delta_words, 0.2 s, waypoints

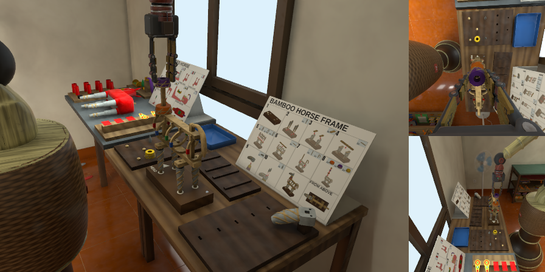R -127 222 938, -2 100 -1, 83 2 56, 43. Base. Camera 1320, 1 42 91, 100 -2 0

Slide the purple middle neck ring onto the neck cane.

R down 30 tipright 1 close 2 B500499500
